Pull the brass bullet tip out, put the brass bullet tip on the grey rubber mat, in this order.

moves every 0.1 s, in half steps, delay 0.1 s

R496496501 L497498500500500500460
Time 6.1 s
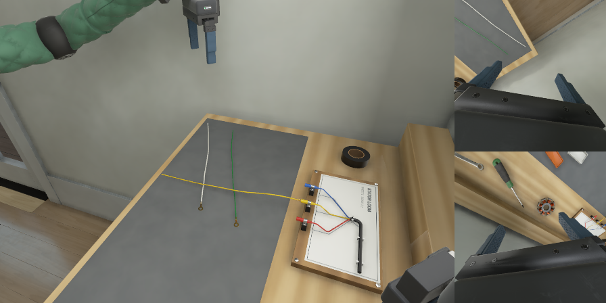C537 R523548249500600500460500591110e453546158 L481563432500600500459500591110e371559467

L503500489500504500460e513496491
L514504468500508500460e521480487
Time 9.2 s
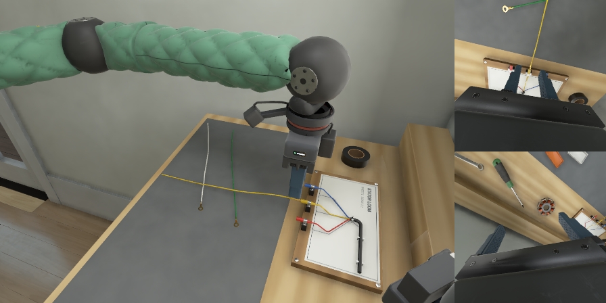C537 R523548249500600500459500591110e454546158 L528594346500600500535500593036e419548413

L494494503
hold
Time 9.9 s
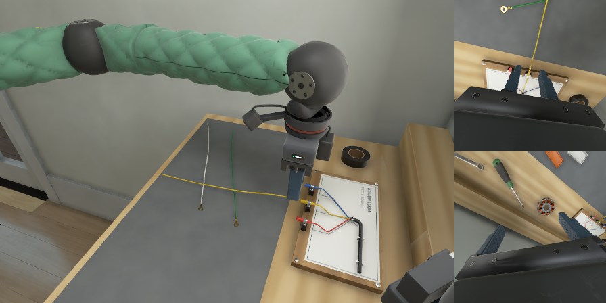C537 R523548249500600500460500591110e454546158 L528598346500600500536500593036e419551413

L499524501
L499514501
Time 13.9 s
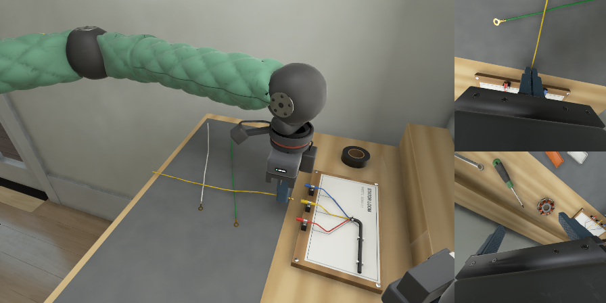C537 R523548249500600500459500591110e454546158 L521604349500600501536499593001e415554421

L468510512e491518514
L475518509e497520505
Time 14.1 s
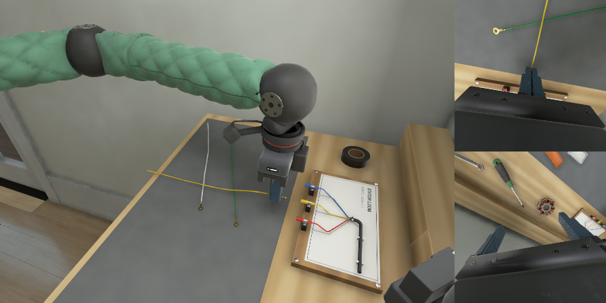C537 R523548249500600500459500591110e453546158 L518605350501600501536499593001e413555424

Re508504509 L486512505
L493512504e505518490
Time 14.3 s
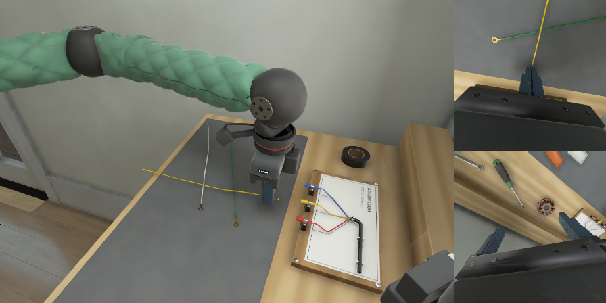C537 R523548249500600500460500591110e454547158 L516607351501600501536499593001e412555426

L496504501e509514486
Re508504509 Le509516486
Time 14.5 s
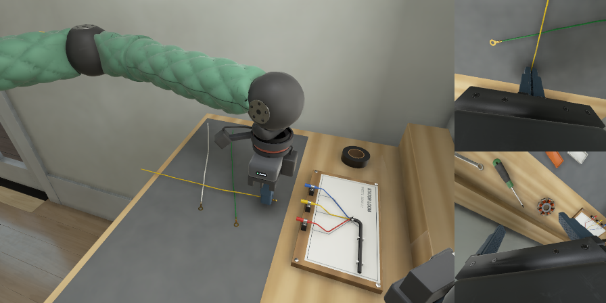C537 R523548249500600500459500591110e454547159 L515609351500600500536499593001e412557426

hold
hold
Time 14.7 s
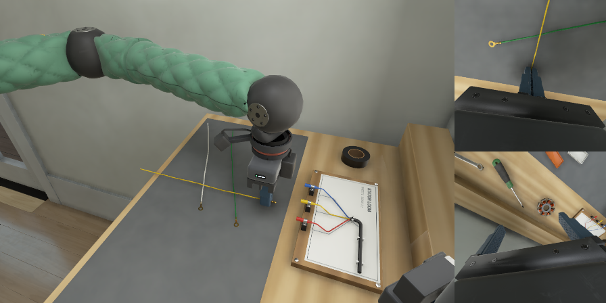C537 R523548249500600500460500591110e454545158 L515609351500600501536499593001e412556426

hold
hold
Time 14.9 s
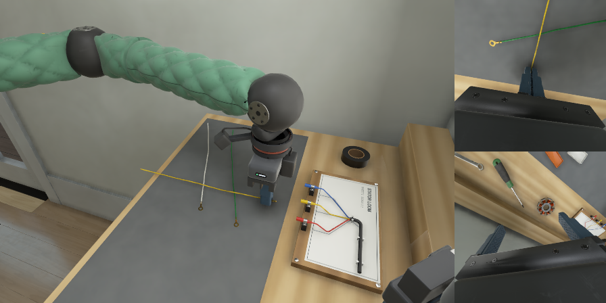C537 R523548249500600500459500591110e454546158 L515609351500600501536499593001e412556426

L499496501
L499498501500500500535
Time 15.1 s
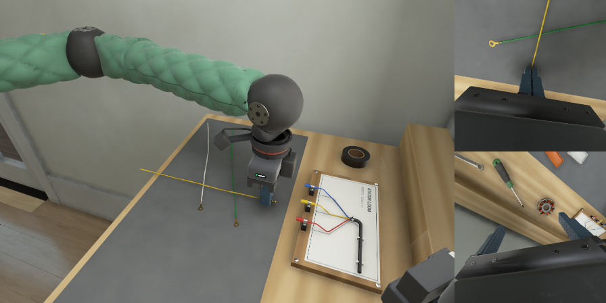C537 R523548249500600500459500591110e454546158 L515609351500600501536499593001e412556426

hold
hold
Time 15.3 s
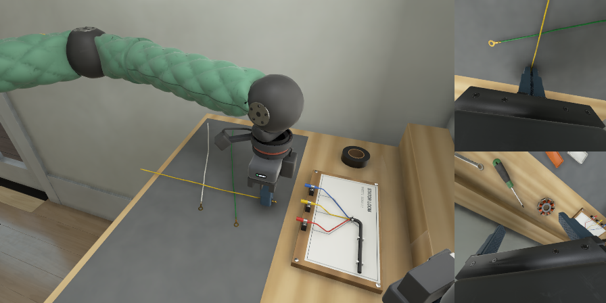C537 R523548249500600500460500591110e453546158 L515609351500600501536499593025e412556426

L496496501
hold
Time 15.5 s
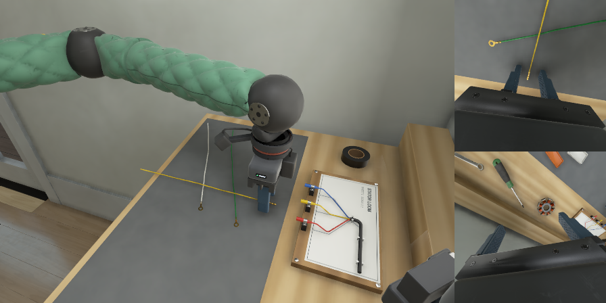C537 R523548249500600500460500591110e453546158 L515609351500600501536499593036e412556426

hold
L497486500
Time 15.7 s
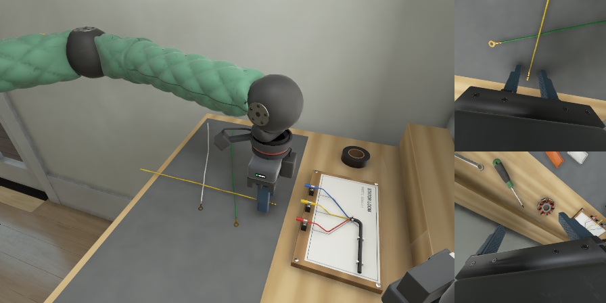C537 R523548249500600500460500591110e453546158 L515609351500600501536499593036e412556426

L497470500
L497448500
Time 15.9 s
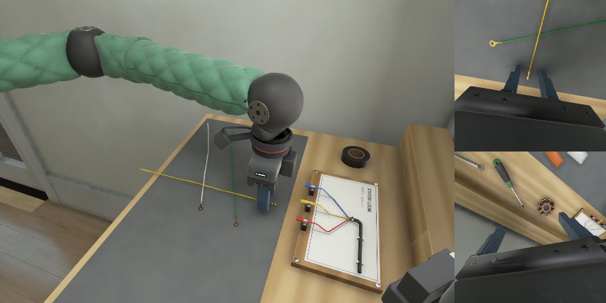C537 R523548249500600500459500591110e453546158 L515607351500600501536499593036e412555426

L499424501
L499408501
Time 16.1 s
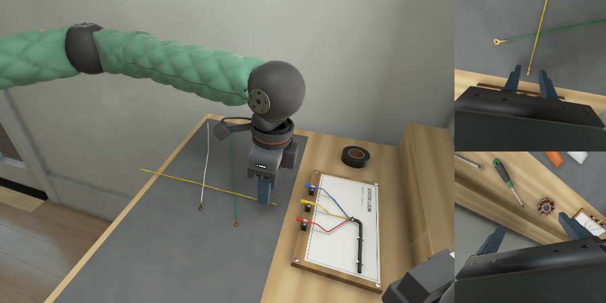C537 R523548249500600500459500591110e453546158 L515600351500600501536499593036e412552426

L497404500e511456482
Re508504509 L496414501e510460481
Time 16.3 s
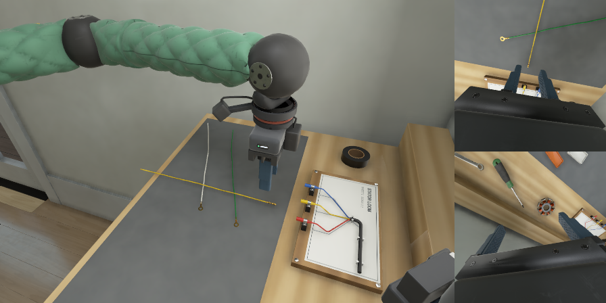C537 R523548249500600500460500591110e453545158 L515590351500600501536499593036e412547425

L496422501e510466481
L497452503e510486481
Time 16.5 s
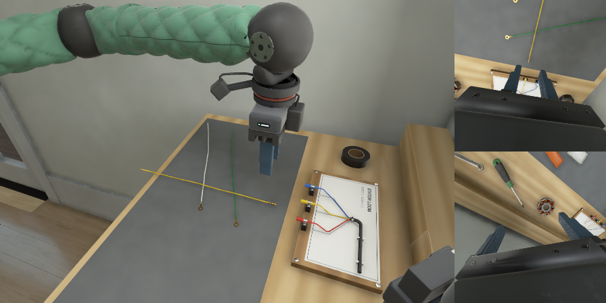C537 R523549249500600500459500591110e453546158 L515583351500600501536499593036e412543425

L500470500
L497492503
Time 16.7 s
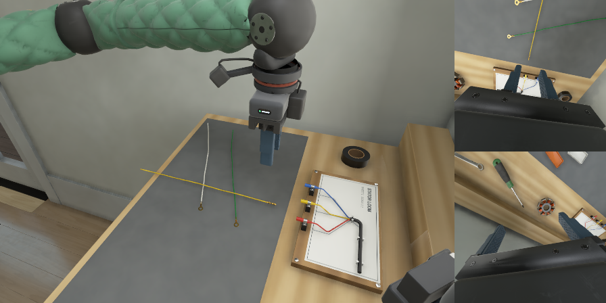C537 R523548249500600500460500591110e454546158 L515579351500600501536499593036e413541424

hold
hold
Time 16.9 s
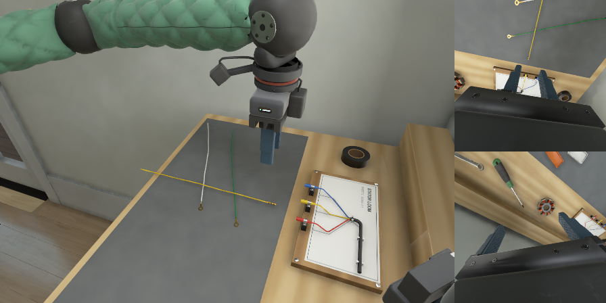C537 R523548249500600500459500591110e454546158 L515579351500600501536499593036e412541424

hold
hold
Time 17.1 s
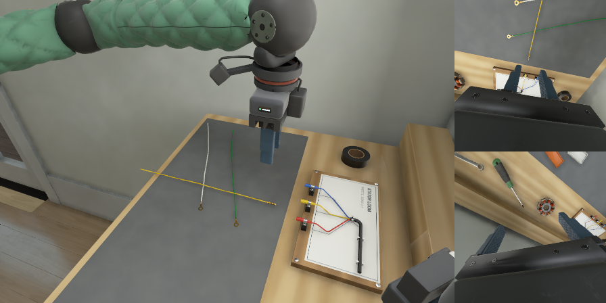C537 R523548249500600500459500591110e454546158 L515579351500600501536499593036e412541424

hold
hold
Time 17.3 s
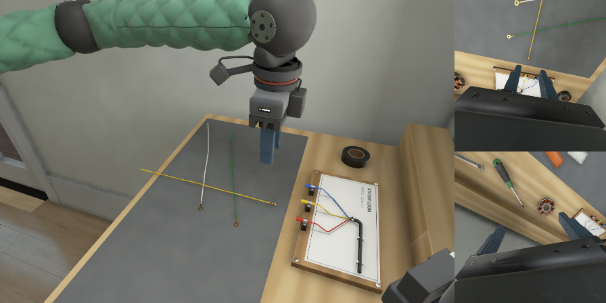C537 R523548249500600500459500591110e454546158 L515579351500600501536499593036e412541424

hold
hold
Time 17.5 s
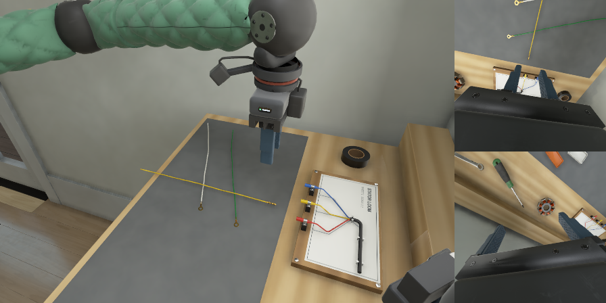C537 R523548249500600500459500591110e454546158 L515579351500600501536499593036e412541424

hold
hold
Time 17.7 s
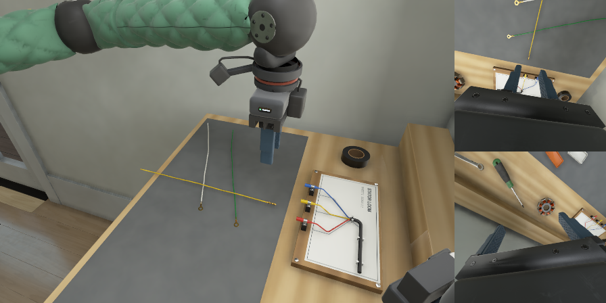C537 R523548249500600500459500591110e454546158 L515579351500600501536499593036e412541424

done
